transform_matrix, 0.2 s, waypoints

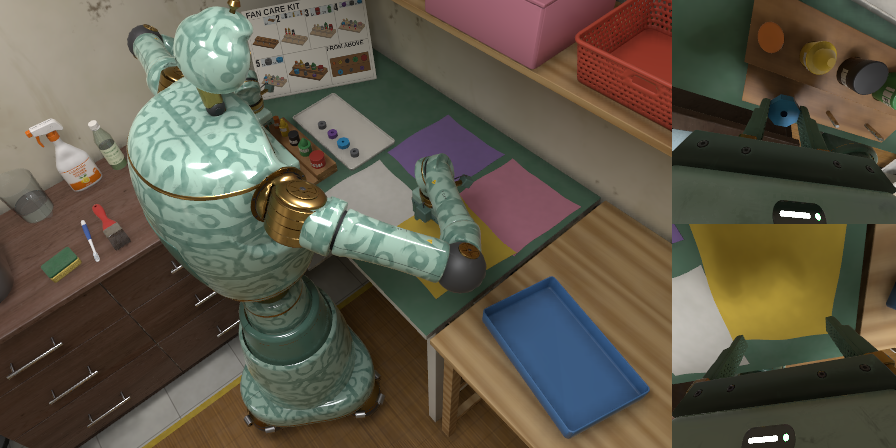R 390 -242 122, 0 0 -100, 0 -100 0, 110. L 272 426 65, 1 0 -100, 12 -99 0, 38. Base. Camera -168 -846 1237, 27 56 -79, 80 -59 -14
right matrix: 1.000 0.000 -0.001 0.390 0.000 -1.000 0.000 -0.242 -0.001 0.000 -1.000 0.122; gripper: 0.110
left matrix: 0.993 0.121 0.010 0.272 0.122 -0.993 -0.004 0.426 0.009 0.005 -1.000 0.065; gripper: 0.038
base: 0.000 0.000 0.000

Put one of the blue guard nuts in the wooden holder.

left matrix: 0.993 0.120 0.011 0.272 0.120 -0.993 -0.004 0.425 0.010 0.005 -1.000 0.043; gripper: 0.034
